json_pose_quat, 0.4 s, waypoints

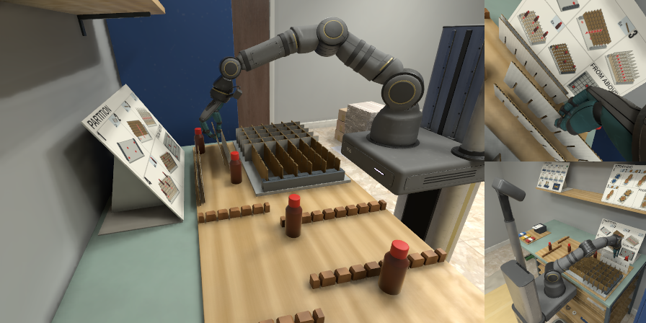R 608 -138 97, -21 -2 -98, 98 5 -21, 0, tips 13 33 104, 18 44 104, 4 44 104. Base. Camera 662 695 402, -15 -89 -44, -98 19 -5
{"arm": {"position": [0.608, -0.138, 0.097], "rotation": [0.070, -0.684, -0.722, 0.077], "gripper": 0.000, "thumb": [0.013, 0.033, 0.104], "index": [0.018, 0.044, 0.104], "middle": [0.004, 0.044, 0.104]}, "base": [0.000, 0.000, 0.000]}

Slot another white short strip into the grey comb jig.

{"arm": {"position": [0.591, -0.130, 0.163], "rotation": [0.071, -0.721, -0.686, 0.069], "thumb": [0.014, 0.046, 0.099], "index": [0.017, 0.037, 0.101], "middle": [0.004, 0.039, 0.101]}}
